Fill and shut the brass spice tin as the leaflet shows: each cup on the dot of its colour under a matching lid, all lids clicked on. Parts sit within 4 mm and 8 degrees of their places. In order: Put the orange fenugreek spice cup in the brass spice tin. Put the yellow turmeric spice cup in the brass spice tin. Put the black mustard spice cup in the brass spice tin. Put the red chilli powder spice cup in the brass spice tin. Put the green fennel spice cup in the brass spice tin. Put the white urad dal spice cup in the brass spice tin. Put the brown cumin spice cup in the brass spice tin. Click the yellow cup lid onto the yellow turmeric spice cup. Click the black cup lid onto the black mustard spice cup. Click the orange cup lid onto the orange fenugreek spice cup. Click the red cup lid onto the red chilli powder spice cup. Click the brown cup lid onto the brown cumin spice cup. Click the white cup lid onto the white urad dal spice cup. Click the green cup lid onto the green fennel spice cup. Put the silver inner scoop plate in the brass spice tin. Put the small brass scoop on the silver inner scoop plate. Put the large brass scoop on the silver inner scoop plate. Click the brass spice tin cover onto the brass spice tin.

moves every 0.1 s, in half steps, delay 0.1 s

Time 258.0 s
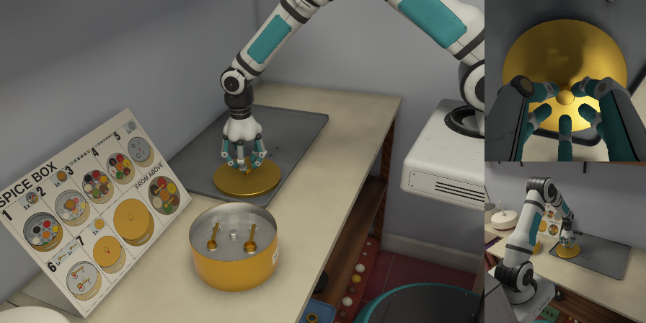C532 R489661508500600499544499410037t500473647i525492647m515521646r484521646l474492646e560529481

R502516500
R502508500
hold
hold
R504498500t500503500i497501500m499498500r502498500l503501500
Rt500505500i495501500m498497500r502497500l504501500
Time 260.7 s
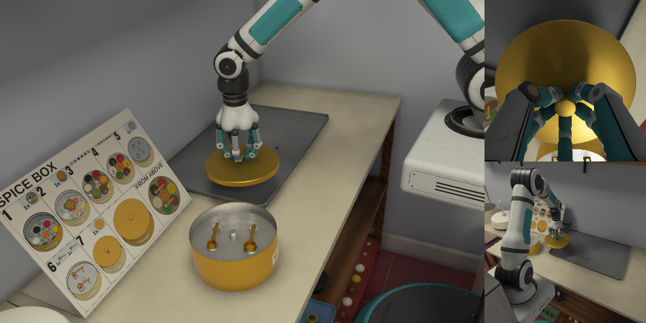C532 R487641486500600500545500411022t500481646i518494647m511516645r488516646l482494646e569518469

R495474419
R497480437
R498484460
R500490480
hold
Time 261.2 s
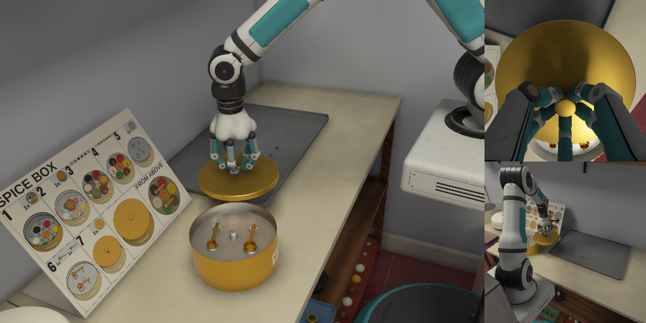C532 R486635466500600500545500411022t500481646i518494647m511516645r489516646l482494646e570516461

hold
R502494500
hold
hold
R503496490
R501498474
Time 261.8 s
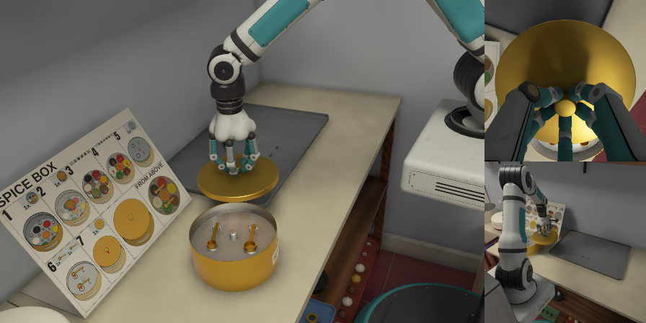C532 R485635465500600500545500411022t500481646i518494647m511516645r489516646l482494646e570516460

R497498451
R495500433498500500500
R496500423
R497500419498500502500
R495502419
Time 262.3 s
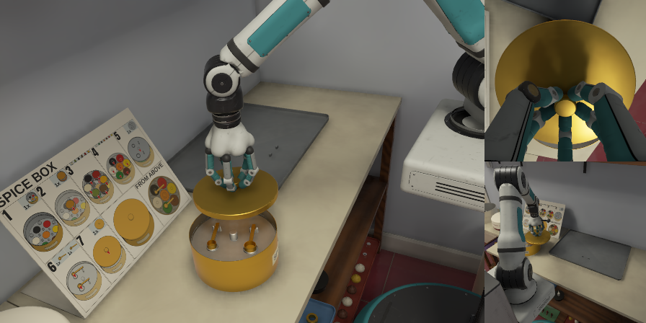C532 R484636448500600499545499411022t500481646i518494647m511516645r489516646l482494646e569517455

R494502421498500502500
R495504429
R498508443498500500500
R501516468
R501518488
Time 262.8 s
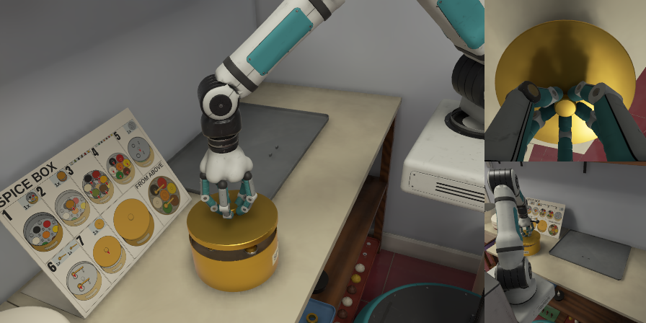C532 R482639429500600498545499411022t500481646i518494647m511516645r489516646l482494646e566519447

R502514498
R502508500
R502504498
R502502496
R502502496
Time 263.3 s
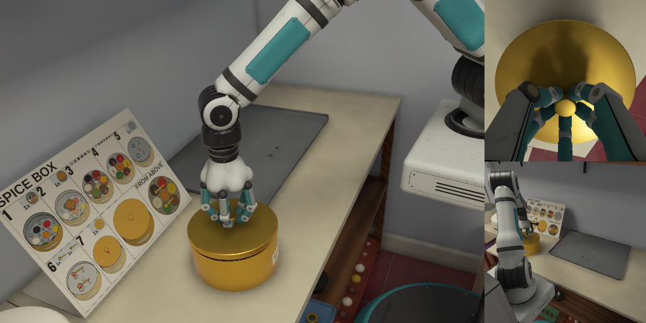C532 R482643428500600498545498411022t500481646i518494647m511516645r489516646l482494646e564521446

R502504498504500500500
R502506498506500499500
R502508498508500499500
R502510500
R504512500
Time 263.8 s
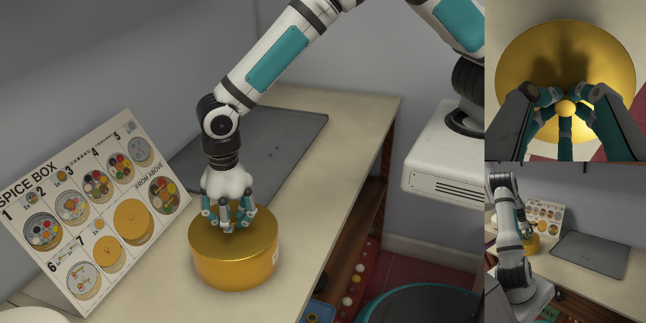C532 R482646428500600503545502411022t500481646i518494647m512516645r489515646l482494646e563523445

R504520502
R504526502
R504518502
R504506500
R504496500
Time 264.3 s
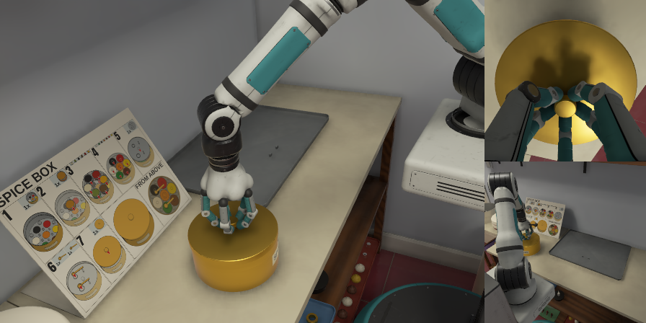C532 R482646428500600503545503411022t500481646i518494647m511515645r489515645l482494645e562524444

R504488500
hold
hold
Rt500512494i483505490m491488492r509488492l515505492
Rt500504498i494502497m497496498r503496498l505502498
Rt500499500i501500500m501500500r500501500l500500499
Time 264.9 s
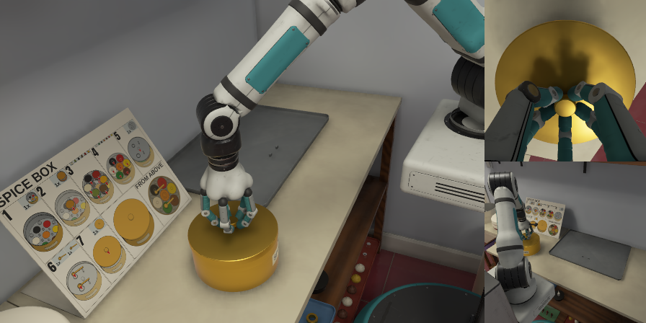C532 R482646428500600503545502411023t500481647i518494647m511516645r488516646l482494646e563523444

Rm501500500l500500499
Rm500500499r500500499l500500499
Rt500500499i500500499m500501499r500500499l500500499
Rt500498499i502499499m501503499r498502499l498499499
Rt500492499i508497499m504507500r495506500l493498500
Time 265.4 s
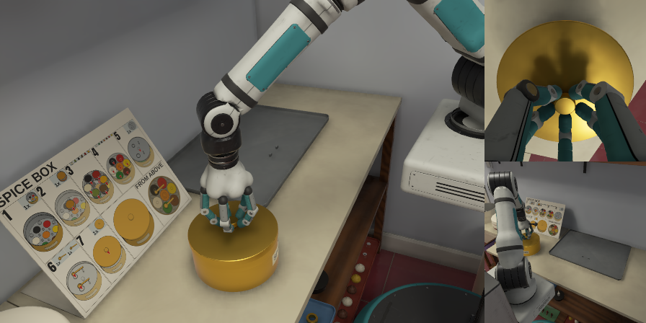C532 R482645428500600503545502411027t500479647i520494647m513517645r487517646l479493646e563523445

Rt500489500i511496500m506508501r494509501l489496501
Rt500492500i508497500m505506501r495507501l492497501
Rr498503501l496499501
Ri501500500
Rt500498500i502499500m501502500r499502500l498499500
R502490502t500494500i506498500m503505500r497505500l495498500
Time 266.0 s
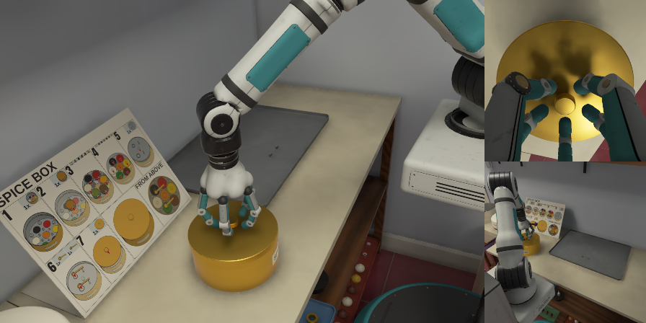C532 R482645428500600503545502411046t500469646i529490646m518525646r482525647l470490647e563523445

R504476502t500491500i509497500m505507500r495507500l491497500
R506456501t500489500i511497500m507509500r493509500l489497500
R510442501t500491500i509497500m506508500r494508500l491497500
R516432502r496505500
R524430503
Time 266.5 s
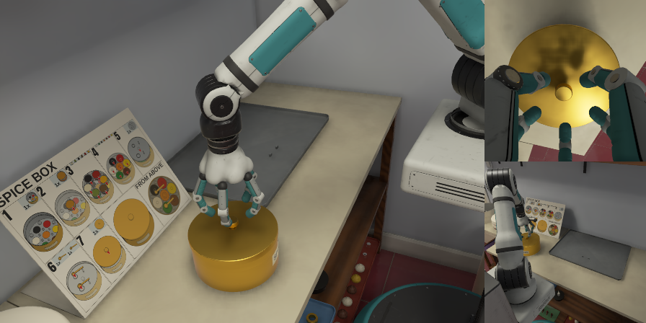C532 R483635428500600503545502411071t500456646i541487646m525535646r475535646l459487647e567519445

R524430503
R522436504
R516454504
R512472501
R506486501
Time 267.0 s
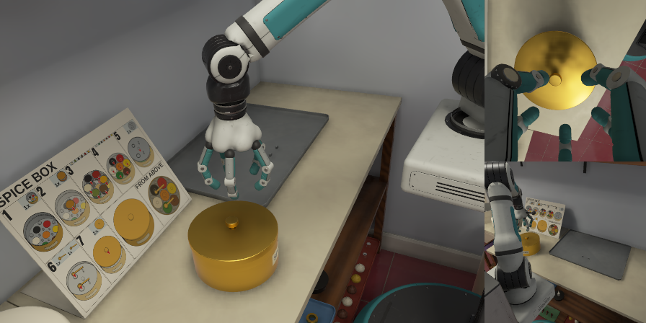C532 R488619429500600502545502411074t500455646i543486646m527536646r474536647l457486647e577512448

hold
hold
hold
hold
hold
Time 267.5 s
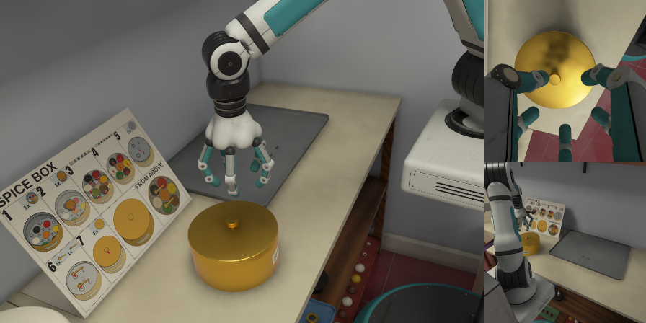C532 R488618429500600503545502411074t500455646i543486646m527536646r474536647l457486647e578512448

hold
hold
hold
hold
hold
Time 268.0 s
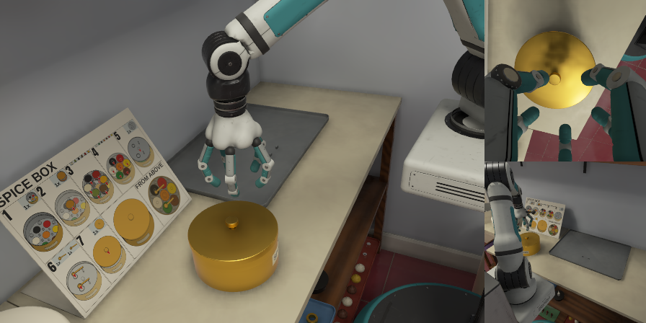C532 R488618429500600503545502411074t500455646i543486646m527536646r474536647l457486647e578512448

done
